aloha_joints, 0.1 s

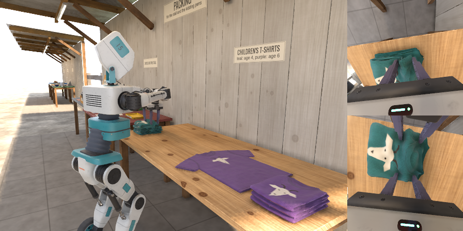R joints 95 -1 -96 58 -82 82 -9, 536 56 93, 3 8 -100, 93 -36 0, 50. L joints 103 24 -115 62 -65 78 102, 583 178 90, -3 -8 -100, 93 -36 0, 50. Torso joints 295. Base. Camera -894 -1310 506, 77 62 -18, 63 -78 0
[1.803, 0.413, -2.005, 1.087, -1.130, 1.361, 1.774, 0.39, 1.653, -0.025, -1.675, 1.020, -1.429, 1.436, -0.165, 0.39, 0.295, 0.000, 0.000, 0.000]

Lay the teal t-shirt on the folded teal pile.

[1.809, 0.411, -2.002, 1.083, -1.127, 1.368, 1.774, 0.39, 1.658, -0.024, -1.673, 1.018, -1.427, 1.441, -0.167, 0.39, 0.295, 0.000, 0.000, 0.000]
